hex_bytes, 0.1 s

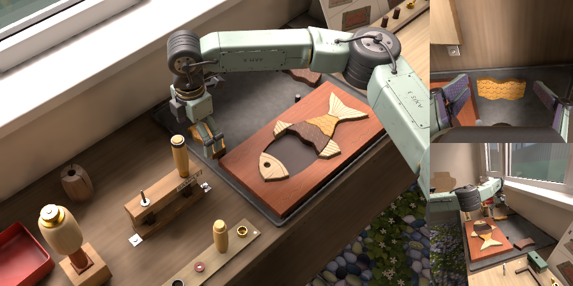R -99 828 725, 0 100 0, -60 0 80, 116. Base. Camera 876, -5 76 65, 100 7 0

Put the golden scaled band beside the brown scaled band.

80180084C800800800078800800800
